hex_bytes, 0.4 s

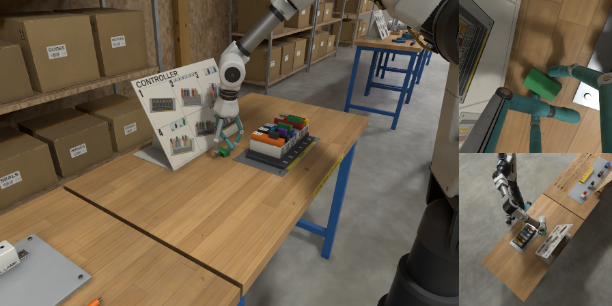R -22 522 994, -11 98 13, 65 18 -74, 58, tips 0 53 154, 23 13 199, -23 13 199. Base. Camera 1398, 1 48 88, 100 -2 0

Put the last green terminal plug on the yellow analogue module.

8047FC8027F7803802CB88008008007887B97DA8857B97DA800800800
